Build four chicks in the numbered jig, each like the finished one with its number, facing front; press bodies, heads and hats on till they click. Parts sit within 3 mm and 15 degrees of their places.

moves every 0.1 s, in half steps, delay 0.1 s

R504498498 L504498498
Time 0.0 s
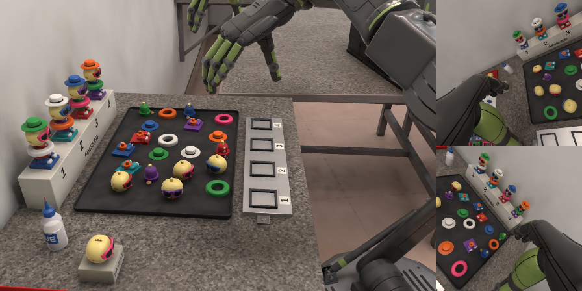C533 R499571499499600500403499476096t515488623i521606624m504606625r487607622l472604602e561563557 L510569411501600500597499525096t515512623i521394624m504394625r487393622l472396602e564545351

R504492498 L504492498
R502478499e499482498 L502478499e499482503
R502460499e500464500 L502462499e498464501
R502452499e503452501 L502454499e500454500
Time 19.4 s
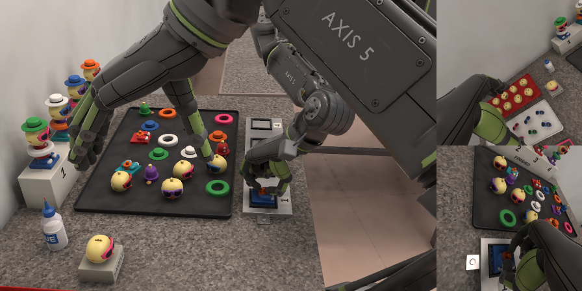C533 R521627409502600497420503560005t517532607i518560608m506545562r490542556l478542551e530568470 L481559340501600500600499493096t515512623i521394624m504394625r487393622l472396602e552543289

hold
Rt501506497i501494497r500501500
Rt500502499i500498499r500501500
R503500501t500499500i500501500r500499500
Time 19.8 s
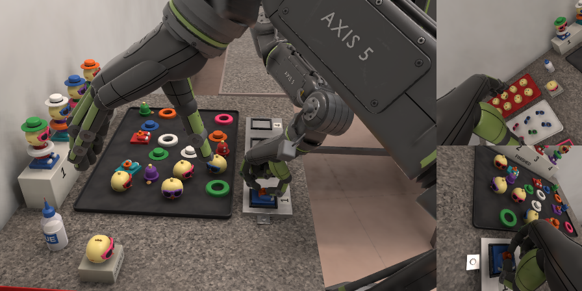C533 R521627409502600497420504560005t517532607i518560608m506545562r490542556l478542551e530568470 L481559340501600500600499493096t515512623i521394624m504394625r487393622l472396602e552543289

Rt500496500i500503500r500499500
Rt500494500i500506500
R501496502t500496500i499506500m500499502r500500502l500499501
R499490503t500499500m500499505r500499502l501498503
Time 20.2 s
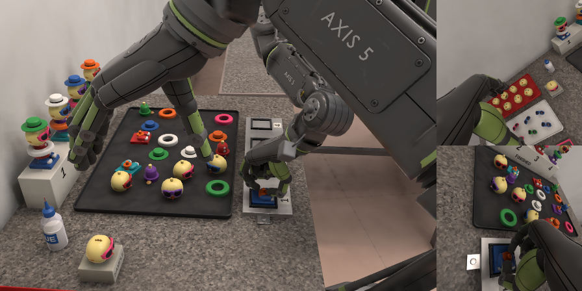C533 R521628409502600497420504560010t517529607i518562608m506545562r490542556l478542551e530568470 L481559340501600500600499493096t515512623i521394624m504394625r487393622l472396602e552543289

R490472507501494502500m500498507r500499506l501498506e489460505
R473458513499486503500m500499507r500499504l500499503e485436520
R444462523498472501500m500500506l501498503e492436546
R421476530500458500500m500500505r500500502l501499503e501452566
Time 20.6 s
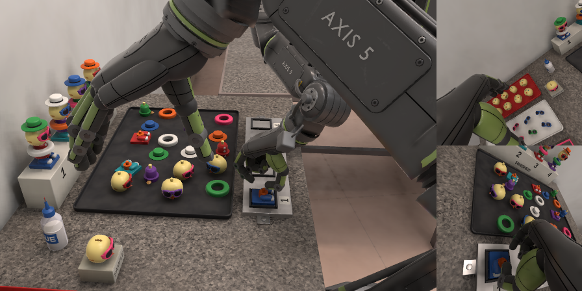C533 R518622410501600497417503556012t517528607i517566608m506543569r490541561l478540556e529561471 L481559340501600500600499493096t515512623i521394624m504394625r487393622l472396602e552543289

R408484536501452502500l501499503e510470571
R407490537499452503500r500500502e515476573
R406492535499452503500r500500502l500500502
R404494536499452503500r500500502
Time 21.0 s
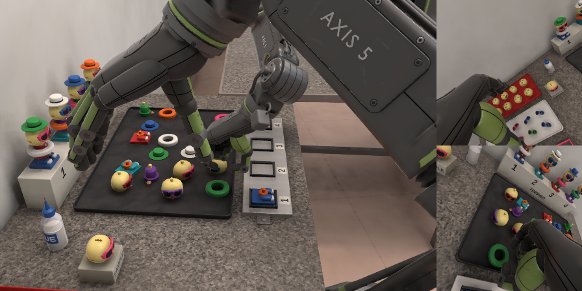C533 R500619417502600498403503526012t517528607i517566608m506543574r490541563l479539558e530552486 L481559340501600500600499493096t515512623i521394624m504394625r487393622l472396602e552543289

R406498535499452503500r500500502
R406498535499452503500e512488530
R407500537499452503500e504486513
R407500537499452503500
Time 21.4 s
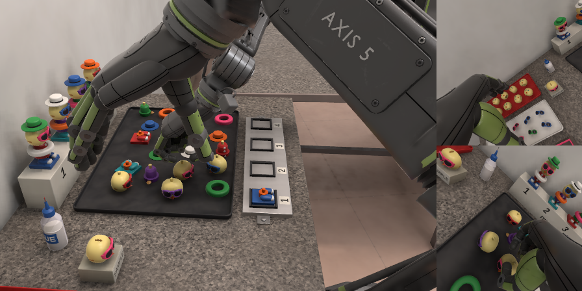C533 R479619424502600499401502490012t517528607i517566608m506543574r490540565l479539560e533549495 L481559340501600500600499493096t515512623i521394624m504394625r487393622l472396602e553543288

R412504534499454503500
R417498530499458503500
R426502527500462504500
R433502526500466504500
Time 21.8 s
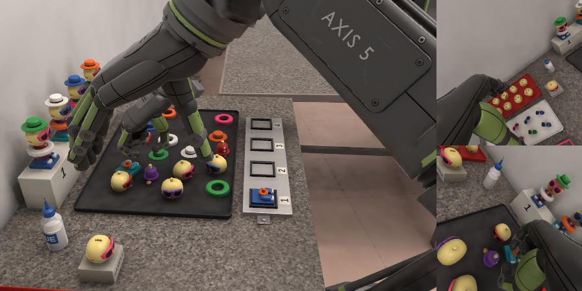C533 R459619432502600500410502457012t517528607i517566608m506543574r490540566l479539560e533549494 L481559340501600500600499493096t515512623i521394624m504394625r487393622l472396602e553543288

R454502520501476502500
R484500508501488502500
hold
R504498503
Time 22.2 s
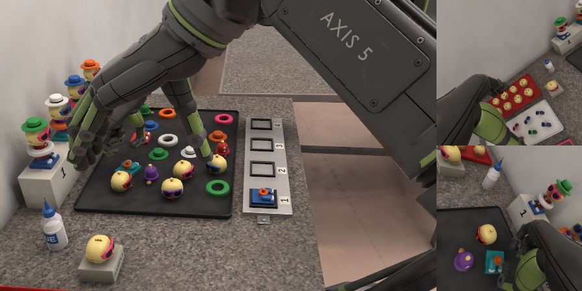C533 R449620435501600500418501442012t517528607i517566608m506543574r490540566l479539560e531555488 L481559340501600500600499493096t515512623i521394624m504394625r487393622l472396602e553543288

hold
hold
hold
R502518499
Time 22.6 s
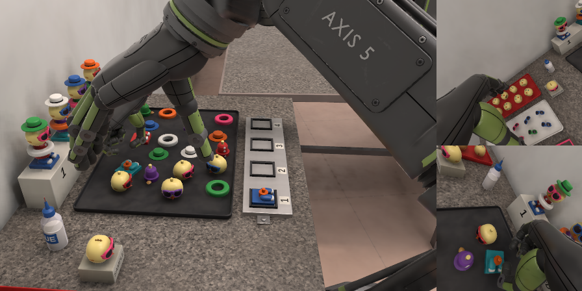C533 R449620435500600500419500442012t517528607i517566608m506543574r490540566l479539560e531555488 L481559340501600500600499493096t515512623i521394624m504394625r487393622l472396602e553543288

R502538499
R502542499
R503532501t500505500i500495500
R503518501
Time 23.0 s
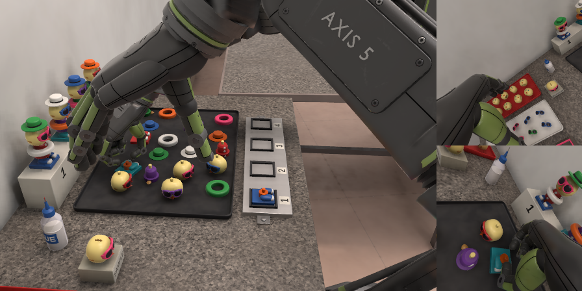C533 R449627435500600500419500442012t517528607i517566608m506543574r490540566l479539560e531559486 L481559340501600500600499493096t515512623i521394624m504394625r487393622l472396602e553543288

Ri501495500
R503498501i501495500
Ri501495500
Rt500501500i500497500
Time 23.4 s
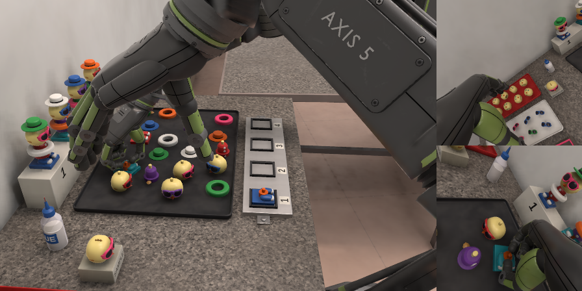C533 R449629435500600500419500442004t517532607i518561608m506543574r490540566l479539560e531560485 L481559340501600500600499493096t515512623i521394624m504394625r487393622l472396602e553543288

R504500503t500500498i500498498
R504500503t501503497i501496497m500500497r500500498l500500498
R504496503t501506496i501494496r500500497l501500497
R508472503500502500500t501506497m500500497
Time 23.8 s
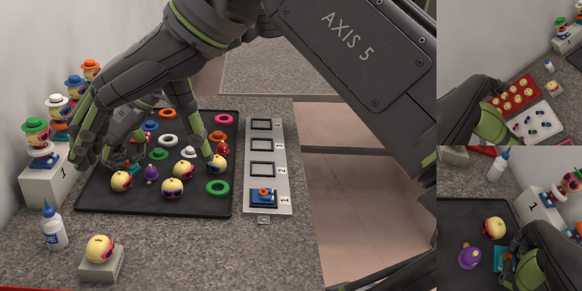C533 R449629435500600500419500442004t518532606i518560608m506543573r490540565l479539559e531560485 L481559340501600500600499493096t515512623i521394624m504394625r487393622l472396602e553543288

R514444502500506500500t500507497i501492497m500500497r500500497l501501497e502456526
R534426501500514500500m500500497r500500497e506436544
R556424501500524500500m500500497l500500498e513428554
R572438502500530500500m500500497r500500497l500500498e517432552
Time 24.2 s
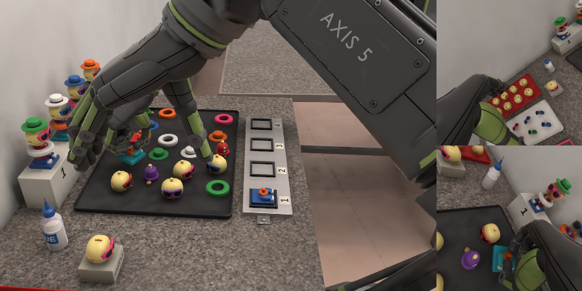C533 R454617435500600501414500448004t518532607i518560609m506543569r490540561l479540555e532552491 L481559340501600500600499493096t515512623i521394624m504394625r487393622l472396602e553543288

R579456502499534498500
R582472500499536498500m500500497r500501497l500501498
R582480500499536498500
R582490500499536498500
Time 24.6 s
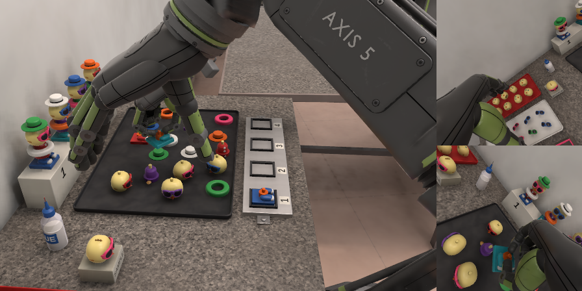C533 R470609435499600500404500471004t518532607i518560609m506543566r491541558l479540553e536540502 L481559340501600500600499493096t515512623i521394624m504394625r487393622l472396602e553543288

R582496500501538497500i502492495m500501498r499501499l500501498
R582502500501538497500e501498502
R582506500500536500500e497500495
R580512501500536500500m500501499r500501499l500501499 Le502496499
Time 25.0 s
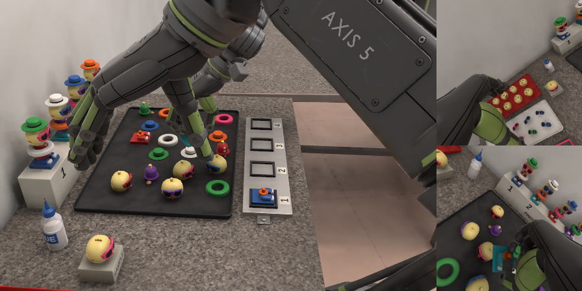C533 R488609435500600500400500498005t518532607i519560608m506544563r490542557l478541551e538539505 L481559340501600500600499493096t515512623i521394624m504394625r487393622l472396602e553543288

R580518501501536497500
R582522500501536497500
R582528500501536497500
R582534500502536499500
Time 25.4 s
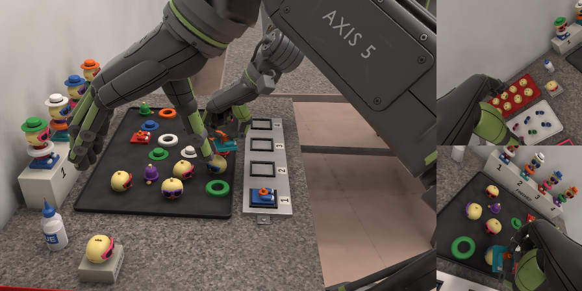C533 R505613435500600500403500525005t518532607i519559608m506545563r490543556l478542551e537543503 L481559340501600500600499493096t515512623i521394624m504394625r487393622l472396602e553542288

R580540501500536500500e483542461
R571540499500530500500
R555536500499524498500
R531522500501514497500
